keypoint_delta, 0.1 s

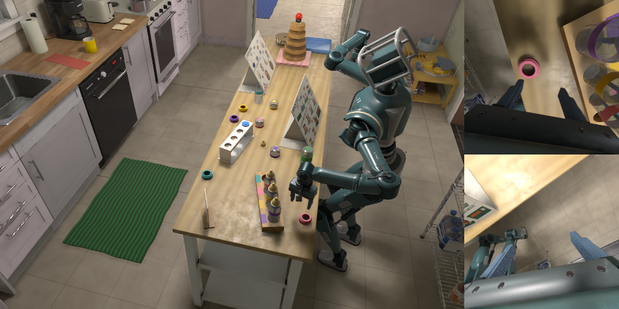R 740 1044 1927, 0 100 0, 56 0 83, 110. L 303 1201 1007, 5 100 7, -82 0 57, 70. Base. Camera 1297, 0 67 74, 100 0 0

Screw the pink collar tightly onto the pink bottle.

R500500500 L523532489492500487492500487 B500500500
